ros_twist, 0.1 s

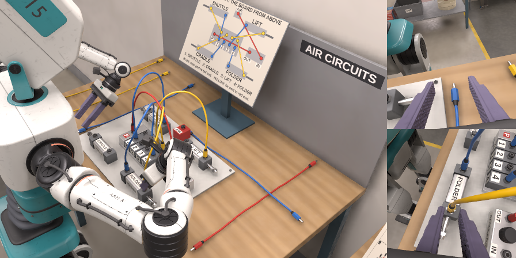R 303 -170 90, -11 52 -85, 98 22 1, 27. L 279 306 47, -78 1 -63, 2 100 0, 62. Base. Camera -70 -924 1000, 45 62 -64, 81 -59 0

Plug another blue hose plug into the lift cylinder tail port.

right_twist: {linear: {x: 0.102, y: -0.163, z: 0.035}, angular: {x: -0.47, y: -0.08, z: -0.01}}
right_gripper: {position: 0.027}
left_twist: {linear: {x: 0.000, y: 0.000, z: 0.000}, angular: {x: 0.00, y: 0.00, z: 0.00}}
left_gripper: {position: 0.062}
cmd_vel: {linear: {x: 0.000, y: 0.000}, angular: {z: 0.00}}
